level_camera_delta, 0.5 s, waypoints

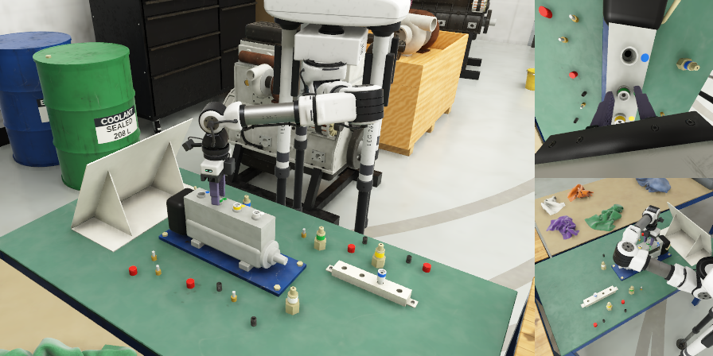R -124 632 1038, 0 100 0, 24 0 97, 35. Base. Camera 809, 1 48 87, 100 -1 0

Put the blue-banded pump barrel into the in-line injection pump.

R522467491500500500500 B500500500
